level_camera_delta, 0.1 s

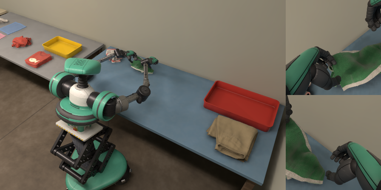R 45 1211 1680, 12 94 32, 42 -34 84, 34, tips 15 23 124, 21 72 125, 4 72 125, -12 73 122, -28 75 109. L -120 1207 1766, 24 94 24, -61 34 -72, 34, tips 16 -22 124, 21 -70 125, 4 -73 125, -13 -73 122, -28 -75 109. Base. Camera 1296, -2 68 73, 100 3 0

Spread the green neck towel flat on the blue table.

R503516510504501499502t500499500i500500500m500499500r500500500l500500500 L508521506502500497501t500501500i500498500m500501500r500500500l500500500 B500500500
